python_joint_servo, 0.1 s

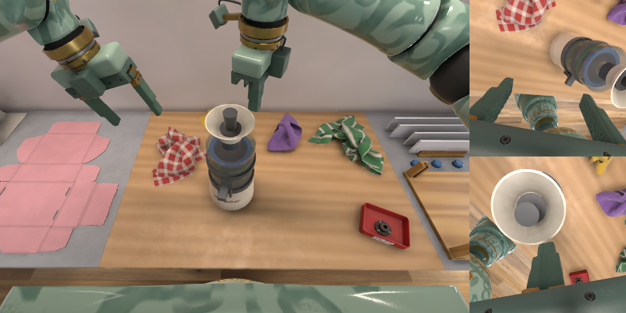R joints 93 17 -73 95 -140 135 145, 436 -39 392, 0 0 -100, 89 -45 0, 0. L joints 88 54 -71 112 136 -110 95, 424 200 377, 1 -27 -96, 1 -96 27, 89. Torso joints 415. Base. Head 0 54. Camera 114 0 662, 58 0 -81, 0 -100 0
right.servo_j([1.620, 0.294, -1.280, 1.662, -2.439, 2.355, 2.524])
right.gripper.move(0.000)
left.servo_j([1.542, 0.945, -1.247, 1.963, 2.369, -1.919, 1.665])
left.gripper.move(0.089)
torso.move(0.415)
base.move(0.000, 0.000, 0.000)
head.move(-0.002, 0.950)

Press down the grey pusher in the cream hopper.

right.servo_j([1.631, 0.181, -1.287, 1.558, -2.450, 2.337, 2.542])
left.servo_j([1.639, 0.967, -1.334, 1.978, 2.422, -2.070, 1.743])
left.gripper.move(0.103)
